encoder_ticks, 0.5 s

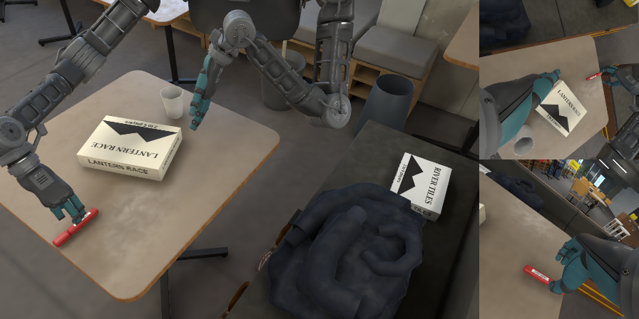R joints 50 33 -30 58 76 -81 -62, 653 -311 778, -1 -1 -100, 41 91 -1, 47, tips 15 16 124, 23 78 125, 6 77 126, -10 40 66. L joints 34 9 -49 132 36 -100 155, 361 -117 945, 8 -94 -32, -39 -32 86, 29, tips 55 -104 74, 27 -144 97, 4 -153 102, -18 -145 97. Torso joints 228. Base. Camera 1094 186 1507, -68 -13 -72, -19 98 0
2623,2425,1712,2712,2912,1126,1341,47,15,16,124,23,78,125,6,77,126,-10,40,66,2429,2156,1487,3556,2459,908,3816,29,55,-104,74,27,-144,97,4,-153,102,-18,-145,97,228,0,0,2048

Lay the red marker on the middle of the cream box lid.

2612,2415,1709,2687,2908,1148,1316,46,15,16,124,24,78,125,6,77,125,-10,40,66,2434,2156,1493,3559,2468,901,3817,29,55,-104,74,27,-143,97,4,-153,102,-18,-145,97,229,0,0,2048
